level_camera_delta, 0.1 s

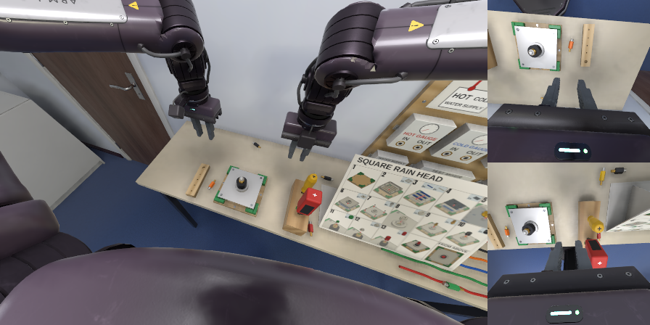R 150 360 285, 0 100 0, 95 0 -30, 22. L -119 361 370, 0 100 0, -94 0 35, 30. Base. Camera 641, 0 81 58, 100 0 0

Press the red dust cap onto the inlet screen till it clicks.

R499500501 L499500501 B494461497
